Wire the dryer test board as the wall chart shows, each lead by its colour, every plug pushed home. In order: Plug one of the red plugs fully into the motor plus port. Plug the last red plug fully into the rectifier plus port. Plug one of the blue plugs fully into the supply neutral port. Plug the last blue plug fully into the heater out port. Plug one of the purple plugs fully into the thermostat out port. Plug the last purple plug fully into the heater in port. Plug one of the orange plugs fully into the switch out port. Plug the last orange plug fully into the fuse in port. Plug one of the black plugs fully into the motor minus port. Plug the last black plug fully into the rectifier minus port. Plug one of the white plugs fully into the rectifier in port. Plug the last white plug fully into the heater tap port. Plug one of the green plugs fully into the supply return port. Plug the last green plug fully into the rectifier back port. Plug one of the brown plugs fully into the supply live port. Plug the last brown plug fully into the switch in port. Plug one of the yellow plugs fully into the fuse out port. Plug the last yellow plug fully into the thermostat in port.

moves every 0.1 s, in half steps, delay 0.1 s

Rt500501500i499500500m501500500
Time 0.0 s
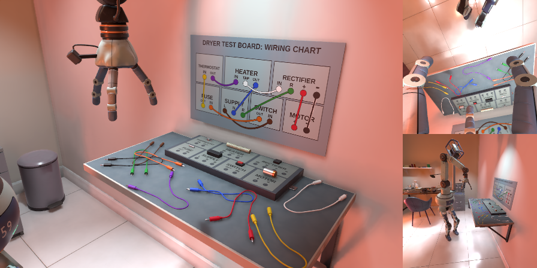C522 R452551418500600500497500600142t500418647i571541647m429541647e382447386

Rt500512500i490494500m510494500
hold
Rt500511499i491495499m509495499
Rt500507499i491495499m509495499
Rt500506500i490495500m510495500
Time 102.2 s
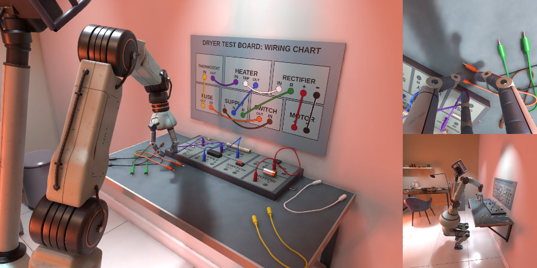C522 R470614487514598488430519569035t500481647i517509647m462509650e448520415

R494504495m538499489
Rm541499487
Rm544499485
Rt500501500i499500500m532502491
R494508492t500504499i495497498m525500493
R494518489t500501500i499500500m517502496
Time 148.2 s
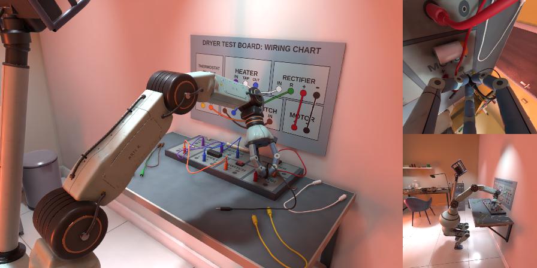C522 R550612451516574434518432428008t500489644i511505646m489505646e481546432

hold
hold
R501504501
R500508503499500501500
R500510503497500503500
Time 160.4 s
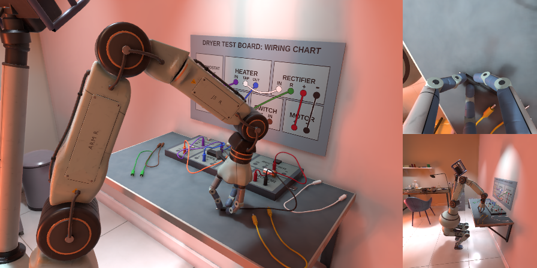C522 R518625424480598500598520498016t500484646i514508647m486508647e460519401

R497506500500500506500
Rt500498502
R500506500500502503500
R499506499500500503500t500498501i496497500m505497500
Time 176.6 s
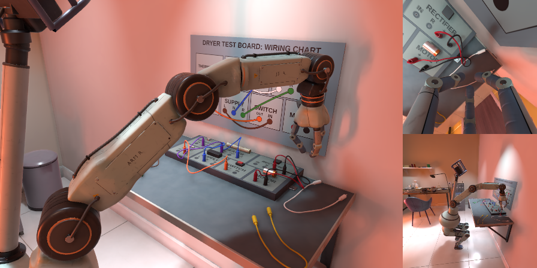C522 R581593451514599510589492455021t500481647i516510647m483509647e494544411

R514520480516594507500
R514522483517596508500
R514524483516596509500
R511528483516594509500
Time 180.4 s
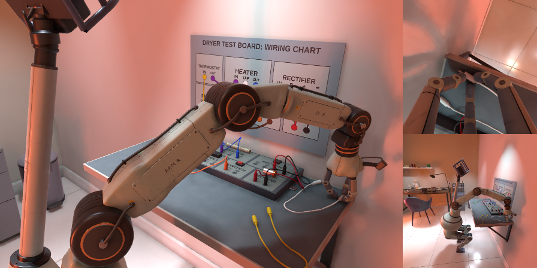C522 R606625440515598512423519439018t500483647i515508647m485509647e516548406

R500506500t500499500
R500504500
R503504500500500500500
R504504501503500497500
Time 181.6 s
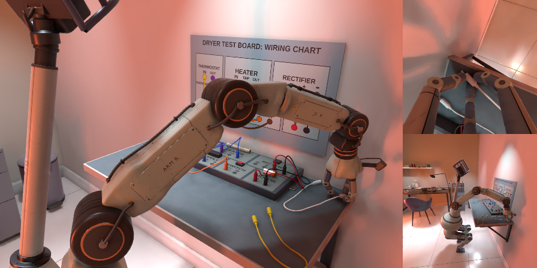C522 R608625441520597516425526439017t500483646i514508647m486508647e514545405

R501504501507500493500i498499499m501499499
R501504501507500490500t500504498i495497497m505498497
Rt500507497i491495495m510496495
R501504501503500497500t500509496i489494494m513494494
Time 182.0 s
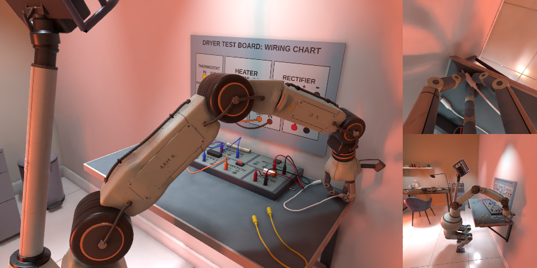C522 R608625441525595520426532440014t500483647i512507647m488506647e512542404

Ri489494494m512495494
R500502500t500507497
Rt500506497
R500496500
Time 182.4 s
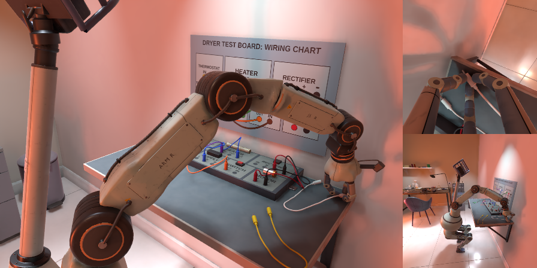C522 R608625441527594521427535441010t500485646i512506646m489505646e511541404

R500488500
R500472500
R497452503t500504498i488495493
R485426510500496494500
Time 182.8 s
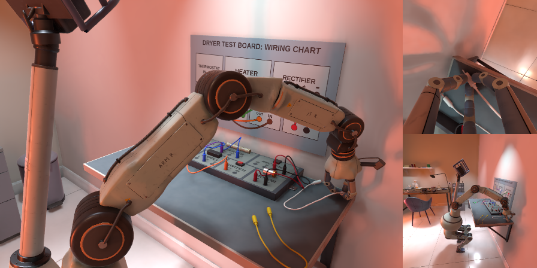C522 R608622441527594521427535441009t500487645i512505646m490505646e510540404

R472404515500492489500m511497494
R462390511498490487500i488496494m512497494
R460392501494488489500
R463390490490486488500m512498494
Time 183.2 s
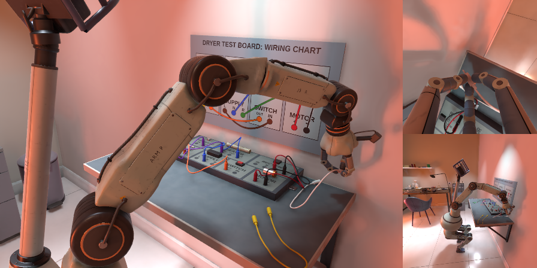C522 R602603443533592522432539438009t500487645i512505646m490504646e501532403

R467390480487486488500
R469390471486486489500
R471390467483488489500
R471392464481490488500i487496494
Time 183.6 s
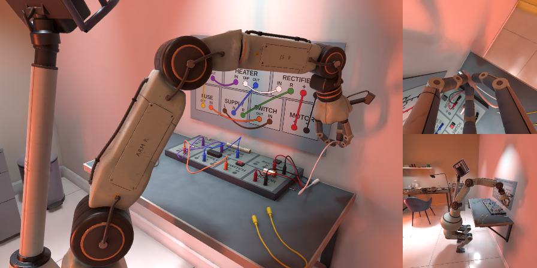C522 R595578439539590518444539427009t500487645i512506646m490505646e488523399

R472392463481490488500t500503499
R473390461481492488500
R473392461483494486500
R471394461483496486500m512498494
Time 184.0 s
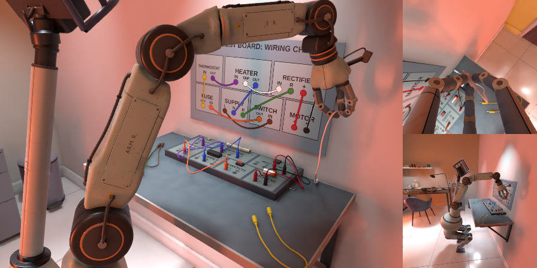C522 R589554431547588509453533418009t500487645i512506646m490505646e480519397

R471394461483496484500
R469394465484496482500
R460400470484496482500i487496493
R434424485484490488500
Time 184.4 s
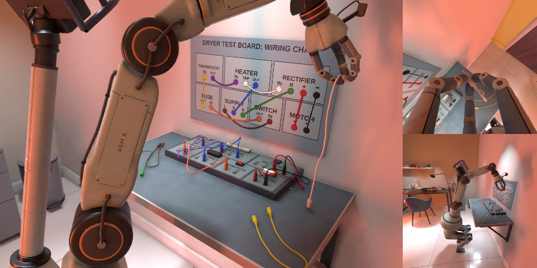C522 R583533423556583501459529414009t500487645i512506647m490505646e473516395

R407450500483484495500
R393480514483478500500
R387504523482474505500t500502499
R390520526482470508500i486497493
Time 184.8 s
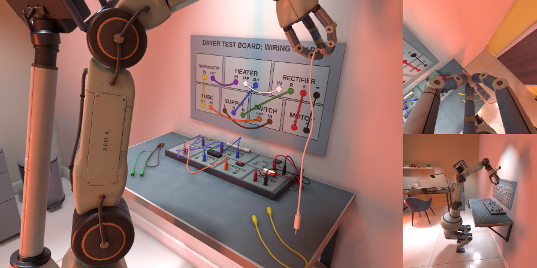C522 R564518421562578497472519406009t500487645i512506646m490505646e457512390

R392528527483464509500m513498494
R393532528485460510500
R397536527485458510500
R400540527485454508500
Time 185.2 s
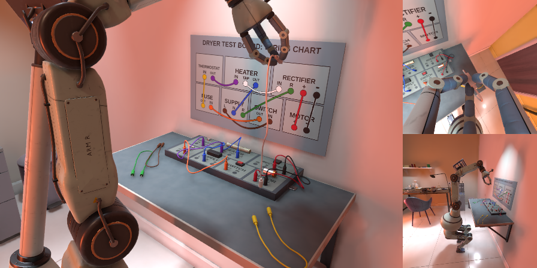C522 R540524427559581502497505400009t500487645i512506646m490505646e442511376

R405544525485454508500
R410552525485452508500
R421560525485452508500m513499494
R436572522482454505500t500501500
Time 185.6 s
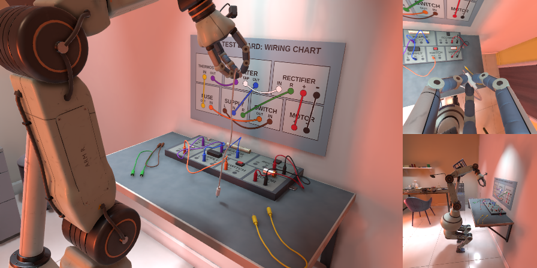C522 R519534432553584512531494405009t500487645i512506646m490505646e441513358

R454580520477460503500
R478580518476472502500
R501570520479484499500
R518560525479490499500
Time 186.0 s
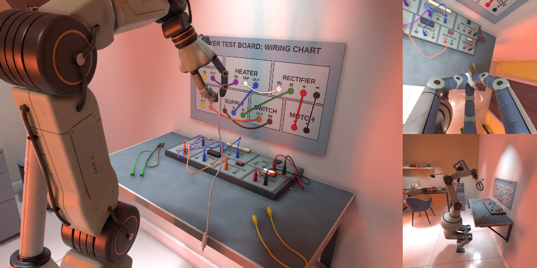C522 R509548436548586514555482419009t500487645i512506646m490506646e448514350

R529556533477492498500
R545556545476492496500
R557556556474492495500
R565560562473492494500
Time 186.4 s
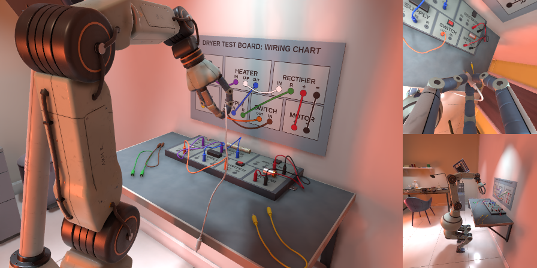C522 R515563444549587501561466429009t500487645i512506646m490506646e452512363

R573562566473492491500
R574560567476490491500
R573560569477490492500
R571558570480488492500i486497493
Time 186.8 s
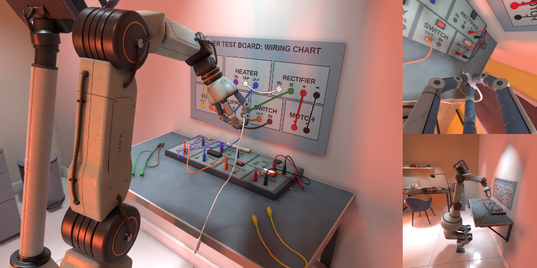C522 R530577457554583486563449442009t500487645i512506646m490506646e461513388

R570560574480486492500
R560562579483486492500
R548564581487486493500
R523572569489486497500
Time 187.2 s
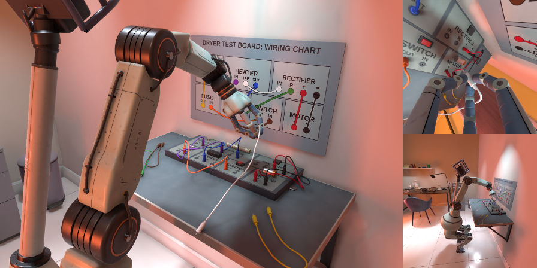C522 R544588471559578479565439455009t500487645i511507646m490506646e472521411

R500580555489486503500m513498494
R491572533490490505500
R495552511492494503500
R499532501
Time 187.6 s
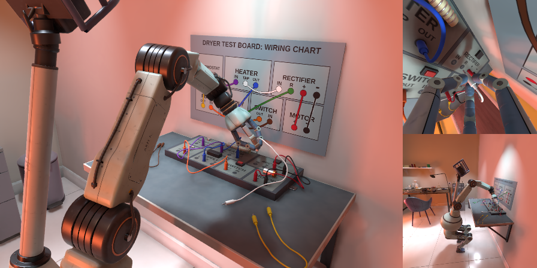C522 R548606485561576477569435468009t500487645i511507646m490506646e477530424

R499518501499500501500
R499508501499500501500
hold
hold
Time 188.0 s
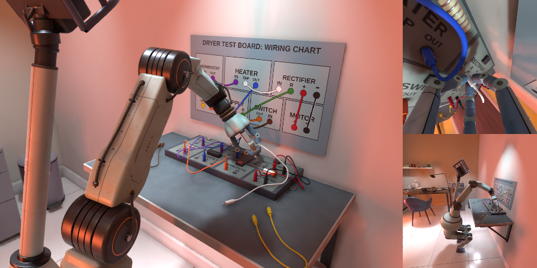C522 R547611485560576475570435471009t500487645i511507646m490506646e478532427

hold
R500502500497500500500
R497506500493500499500
R496508502489500497500
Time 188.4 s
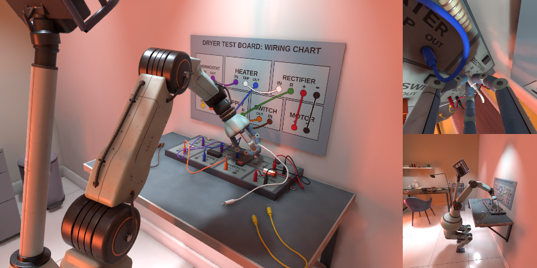C522 R547612485560576474571435472009t500487645i511507646m490506646e478532427

R499510501487500496500
R499510501489500497500
R500508500490500499500
R503508497i485497493
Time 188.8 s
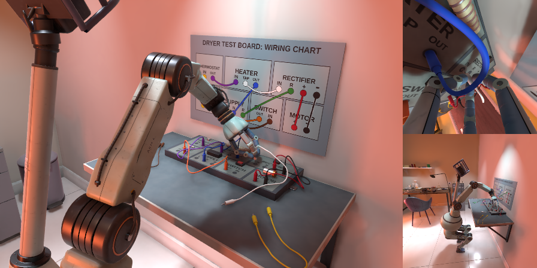C522 R547613486561572469569432478009t500487645i511507646m490506646e478535431

R505508494
R503508494
R500508500
R500510503
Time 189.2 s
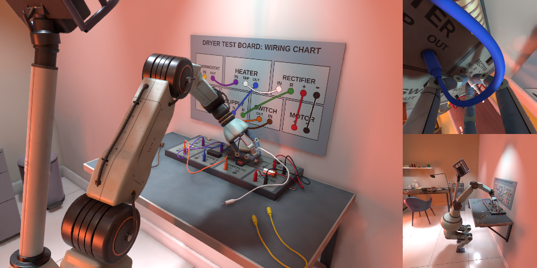C522 R547615485562571467569431479009t500487645i511507646m490506646e479536431

R501510501m513498493
R500510500
R500510500
hold
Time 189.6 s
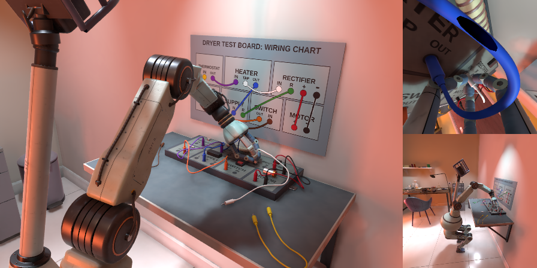C522 R547617485562571467569431479009t500487645i511508646m490506646e479537432

R501506499
hold
Rt500499501
Rt500499500i489496494m510498495
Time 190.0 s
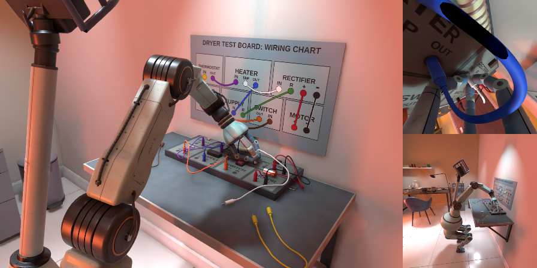C522 R547617485562571467569431479009t500488645i511508646m489507646e479537432

R500502500t500499500i496499499m504499499
Ri501501500m499501500
R501502499503498506500t500497500i503502500m497502500
R503500497505494513500
R503496497508490521500
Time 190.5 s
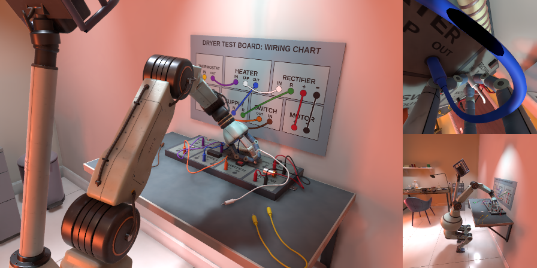C522 R547617485561573468570432479013t500487645i513509647m488507646e479537432

R503492497511488529500t500499501i502501500m498501500
R503492497512488534500t500498501i502500500m498501500
R504490498512488534500
R504490498512486534500t500498501
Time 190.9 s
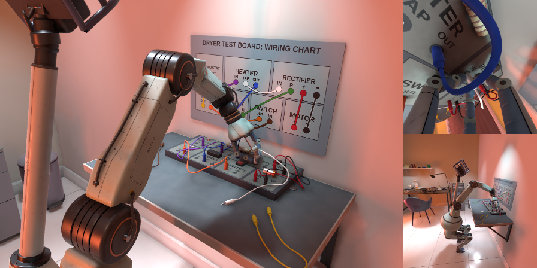C522 R547617485547585478584449481018t500484645i515510647m486509646e481533426

R506488497512486534500
R506488497512486534500t500499501
R506488497511486535500m499500500
R506488497509486534500
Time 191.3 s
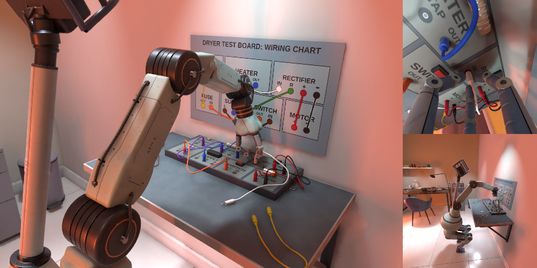C522 R548614485526596490596473487020t500482646i516510647m485509646e484532422

R504490498511488532500
R504492498509490525500
R504494498506494517500
hold
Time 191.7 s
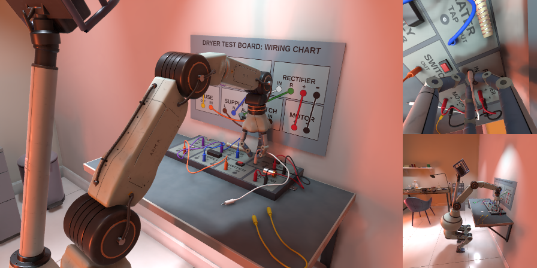C522 R548612484504600499600496495021t500482647i516510647m484509646e489534421

hold
hold
R497498500t500505500i496497500m503498500
hold
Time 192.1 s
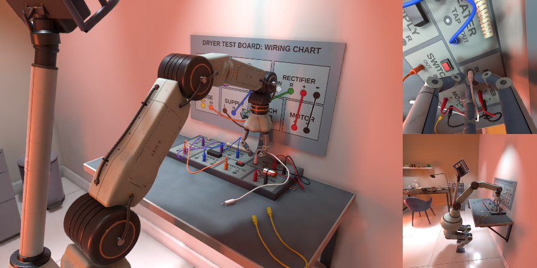C522 R548612484500600500600500496021t500482647i516510647m484509646e490535421

Rt500505500i496497500m503498500
Rt500505500i496497500m504498500
Ri496498500
Rm504498500
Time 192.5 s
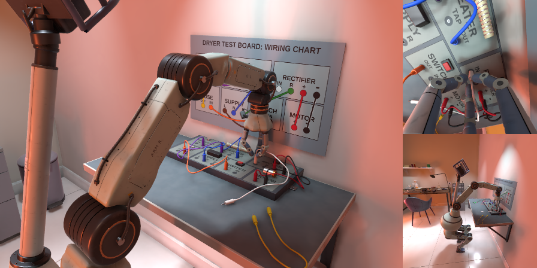C522 R548611484501600500600499496011t500488647i512507647m487507646e490534421

R500506500t500502499i497498498m502499499
R500510500t500507496i490494494m509495495
R500514500t500500501i499500500m502499500
R500516500t500499500i499500500m500500501
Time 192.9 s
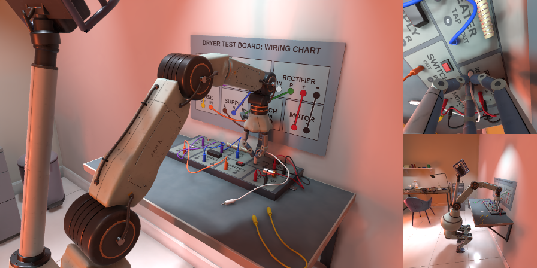C522 R548612484501600500600499496003t500491646i508505646m491505645e490534421

R500520500t500504498i494497497m506497497
R500522500t500508496i490495495m510495495
R499520499t500505498i494497498m506497497
R499522499
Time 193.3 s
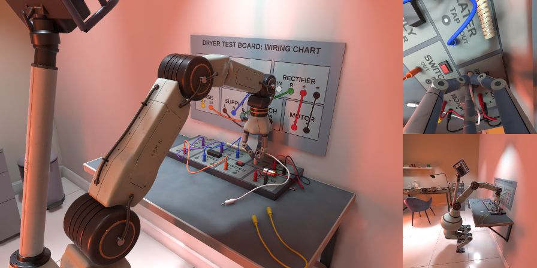C522 R548614485501600501600499496002t500492645i508504645m491505645e490535421

hold
R499520499
R499508499t500500499i498499499m503499498
R499498499t500494500i504503501m497502500
R499494499t500490501i508505501m493504501
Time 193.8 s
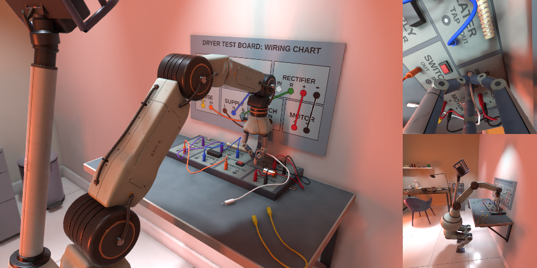C522 R548614485501600500600499496002t500492646i508504645m491505646e490535421

R499492499t500490501i508505501m493504501
R500494500t500494501i506504501
R501496501i503502501
R500496500
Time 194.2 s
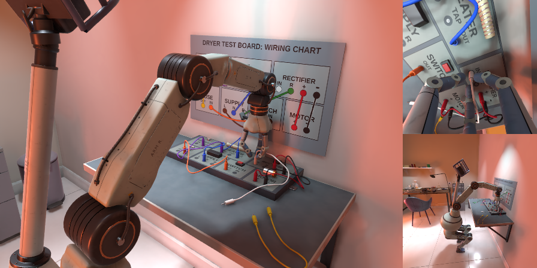C522 R548613484501600500600499496020t500482646i516509646m484509646e490534421

hold
hold
hold
R500496500
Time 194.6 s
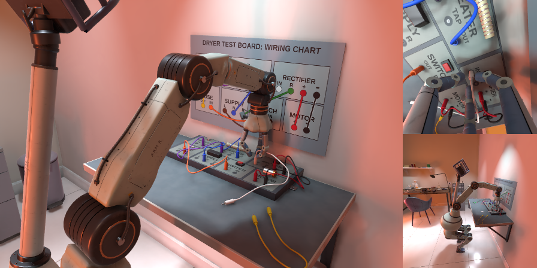C522 R548612484501600500600499496022t500481647i517510647m483509646e490534421

R500490500
R500476500
R501458499500498500500
R498432493
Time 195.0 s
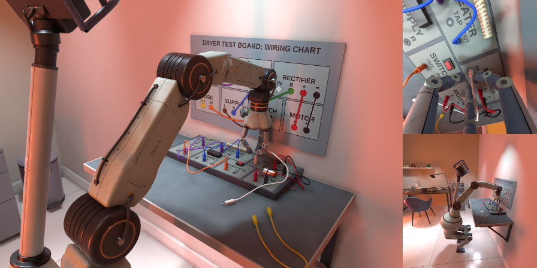C522 R548608484501600500600499496022t500481647i517510647m483509646e490534421

R492416482500496503500
R477434451499488507500
R464464422497480509500
R458486405499476510500
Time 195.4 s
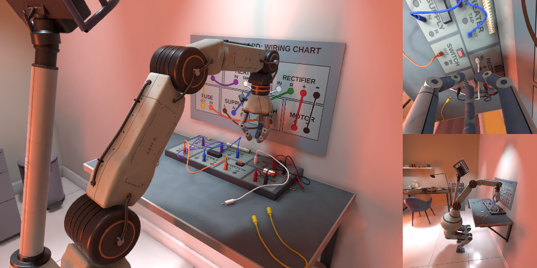C522 R544594477498600500600502503022t500481647i517510647m483509646e487530416

R455498402497476511500
R455508399496476510500
R455516402496478510500
R456528404497476511500
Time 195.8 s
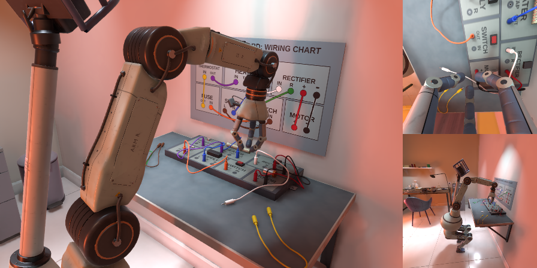C522 R536593458492600498598508519022t500481647i517510647m483509646e476519403

R459542409496476513500
R464560427496478510500
R472572446497480509500
R482564467497488506500
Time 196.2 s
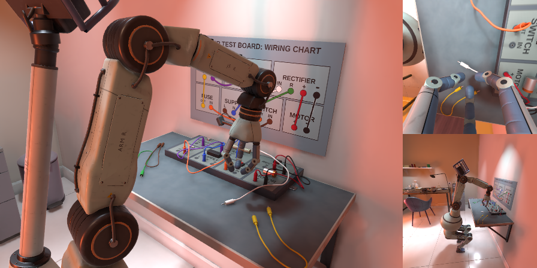C522 R526605437484599494591517537022t500481647i517510647m483509646e468515395

R492550485
R497532494499498501500
R499514499
R500504500
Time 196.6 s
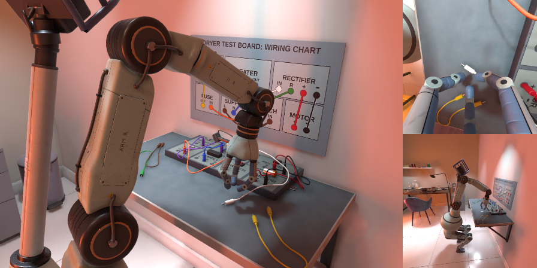C522 R524614434482598492589520541022t500481647i517510647m483509646e469516396

hold
hold
R497508500t500502499i497498499m503499499
R496516499499502499500t500506498i493496497m507496497
R494526497500504497500t500502499i497499499m502499499
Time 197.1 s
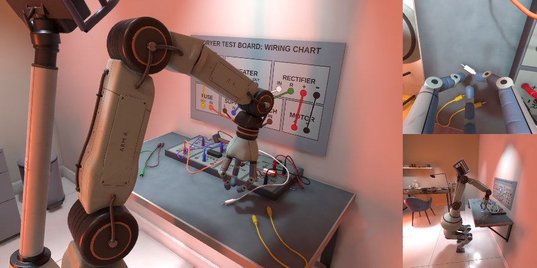C522 R524615434482598492589520541021t500481646i516510647m484509646e469516396

R493534496501504499500t500504499i495497498m505497498
R493532496500504500500t500499501i501500501m499501501
R497528497t500502499i497498498m503498499
R499520499t500497501i503502502m497502502
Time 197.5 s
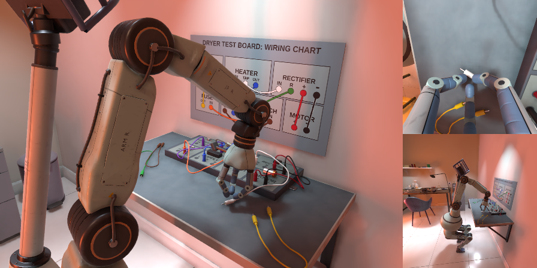C522 R522621433483598493591519538011t500486645i511507645m488507644e470516397

R499514499t500498501
R499512499
R500510500
R497508500499500501500
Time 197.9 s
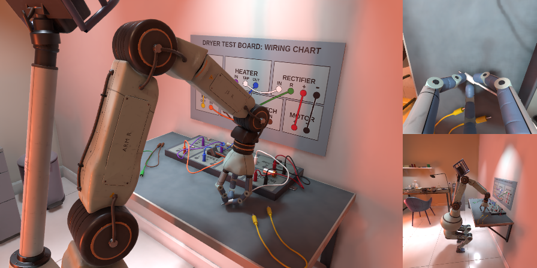C522 R522625433483598492591519538016t500484646i514508646m486508646e472517398

Rt500498501
R496508499499500504500t500497502
R496508499497500506500
R499506499497500506500t500496503
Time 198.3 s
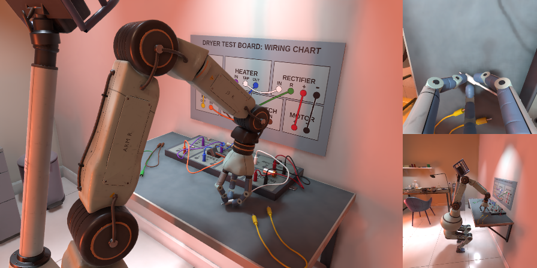C522 R521625433482598492590520538016t500485645i514508647m486508646e472517398

R499506499499500504500t500496502
Rt500496502
R499506499497500503500t500498501i496497500m504498500
R499506499497500506500t500499501
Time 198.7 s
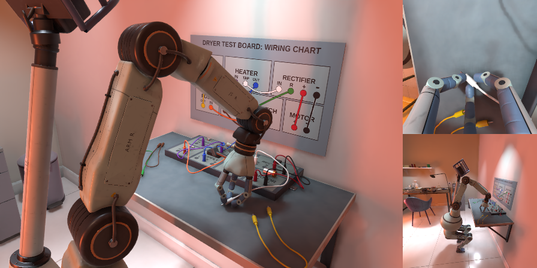C522 R521625432478597490589524537017t500484646i514508647m486508646e474518399

R500506500497500509500i495497500
R499508499496500510500i500500499
R497508497495500511500t500502499i495497497m504498498
Rt500505498i492496496m507496496
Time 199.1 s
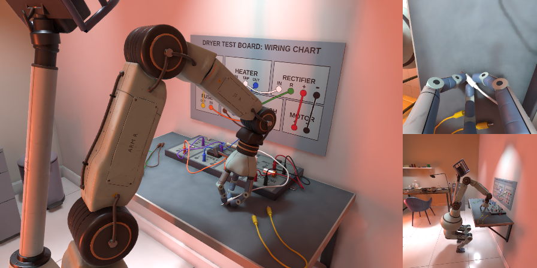C522 R521625432472595488588530537013t500484646i512507647m488507647e477519401

hold
R497506500499500501500
Ri492495496m507496496
Rt500505498i491494495m509495495
